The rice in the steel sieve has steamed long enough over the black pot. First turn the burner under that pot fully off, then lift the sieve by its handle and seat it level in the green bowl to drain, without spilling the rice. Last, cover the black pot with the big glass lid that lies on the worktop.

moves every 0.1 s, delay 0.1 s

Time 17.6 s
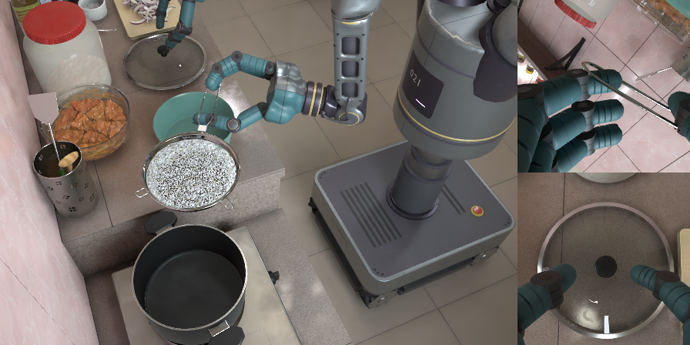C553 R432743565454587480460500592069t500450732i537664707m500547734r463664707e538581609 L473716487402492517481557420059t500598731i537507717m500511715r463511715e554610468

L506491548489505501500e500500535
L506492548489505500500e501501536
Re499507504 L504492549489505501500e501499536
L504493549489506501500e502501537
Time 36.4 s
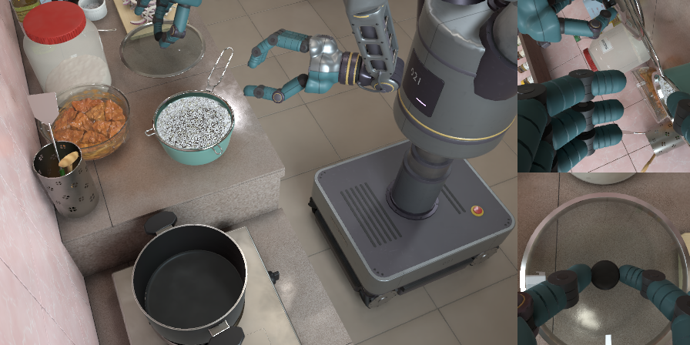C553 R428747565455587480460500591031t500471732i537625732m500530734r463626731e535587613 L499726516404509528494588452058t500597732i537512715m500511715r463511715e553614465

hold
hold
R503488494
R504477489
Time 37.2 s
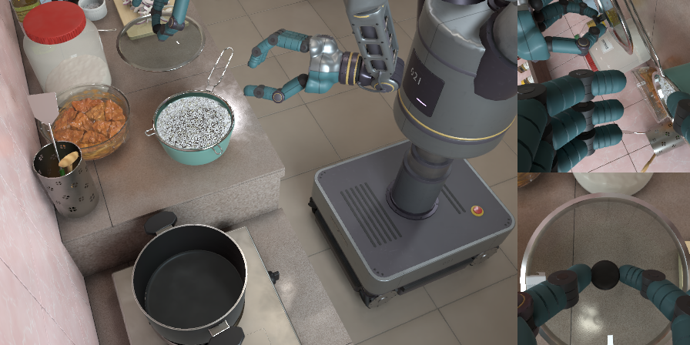C553 R430733557454587480460500592031t500471732i537625732m500530734r463625732e539580612 L499726516404509528494588452058t500597732i537512715m500511715r463511715e553614465

R510480455499497500500
R511488449499496500500e493497474
R512494445500495500500e490499469
R513495444500495501500e490500468
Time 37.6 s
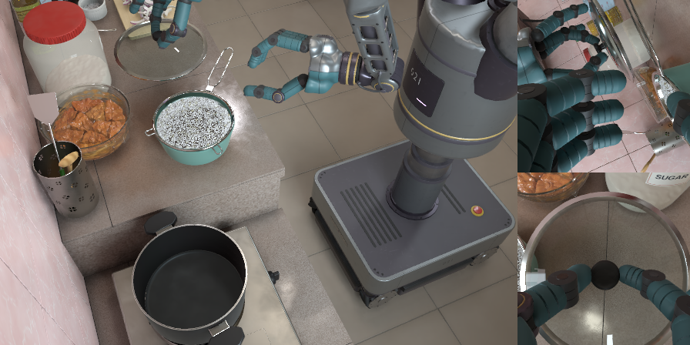C553 R434727535456587477455500589031t500471732i537625732m500530734r463625732e539575601 L499726516404509528494588452058t500597732i537512715m500511715r463511715e553614465

R513495444500495501500
R513496444500495501500
R513496443499496501500
R513495444499496501500
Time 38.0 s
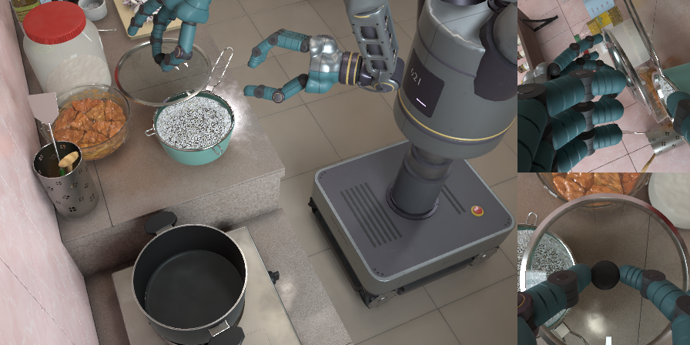C553 R438726511456586474449500586031t500471732i537625732m500530734r463625732e536575588 L499726516404509528494588452058t500597732i537512715m500511715r463511715e553614465

R513496444500495500500
R513495444500495500500
R513496444499495501500
R513496444499495501500
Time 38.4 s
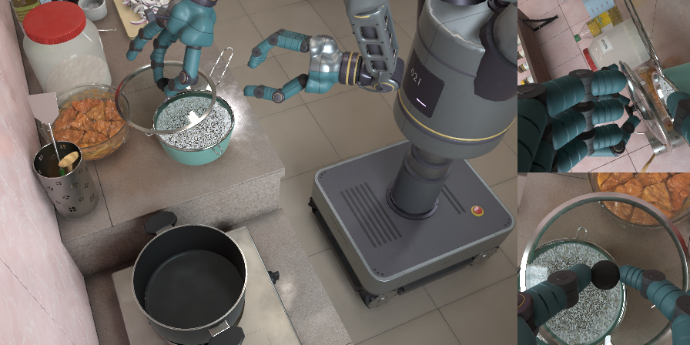C553 R442726490458586472444500583031t500471732i537625732m500530734r463625732e533577579 L499726516404509528494588452058t500597732i537512715m500511715r463511715e553614465

R513496444499496501500
R512496444499496501500
R512498444499495501500
R513499444499495501500e493515466
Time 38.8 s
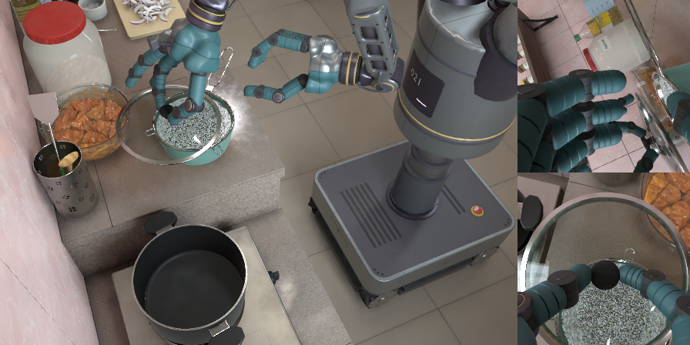C553 R447726463460586469438500579031t500471732i537625732m500530734r463625732e529582564 L499726516404509528494588452058t500597732i537512715m500511715r463511715e553614465

R512499445499496501500e494515464
R512499444499496501500
R512499445499495502500
R513500444498495502500
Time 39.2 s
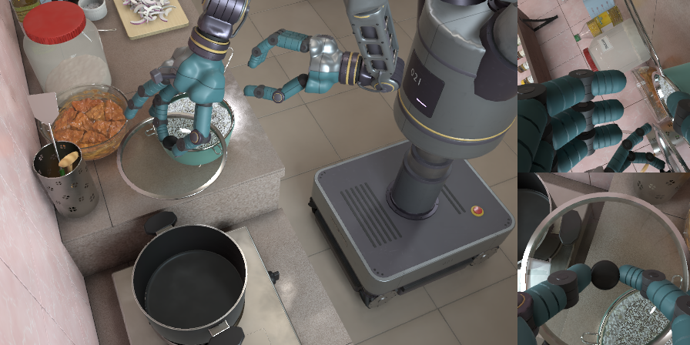C553 R452728439462586467433500575031t500471732i537625732m500530734r463625732e527589549 L499726516404509528494588452058t500597732i537512715m500511715r463511715e553614465

R512500445498496501500
R512500446498496501500
R511502447498496501500
R511504449499496502500
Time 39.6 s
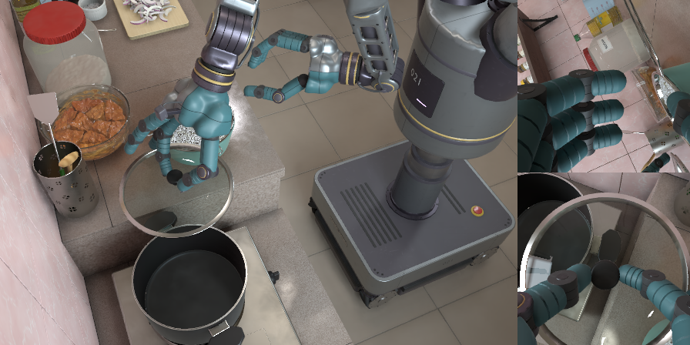C553 R456730415464586464429500571031t500471732i537625732m500530734r463625732e526598535 L499726515404509528494588452058t500597732i537512715m500511715r463511715e553614465

R511506451499496502500
R510508454498497502500
R509510456498497502500
R509511458498497502500e505529466
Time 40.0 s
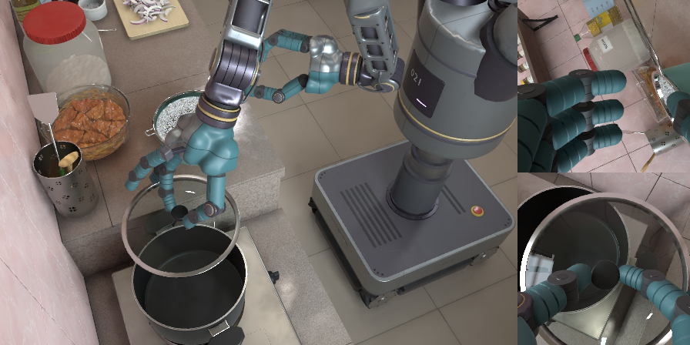C553 R460734395466586462426500567031t500471732i537625732m500530734r463625732e526610521 L499726515404509528494588452058t500597732i537512715m500511715r463511715e553614465

R509512458498498501500e507531466
R508511459498498501500e509531468
R507509468498498502500e507527475
R505505477e506520481
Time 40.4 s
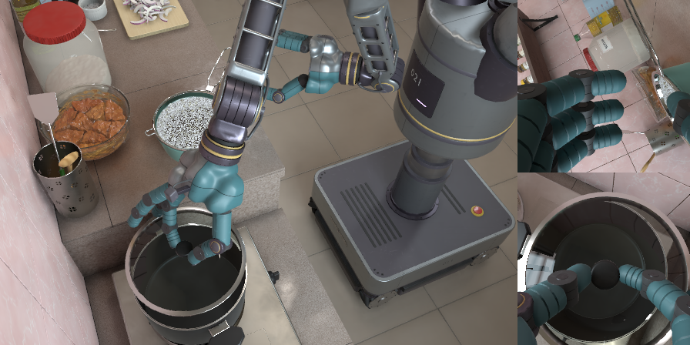C553 R464741378467586461423500564031t500471732i537625732m500530734r463625732e530622507 L499726515404509528494588452058t500597732i537512715m500511715r463511715e553614465

R502500490498499502500
hold
R499495503
hold
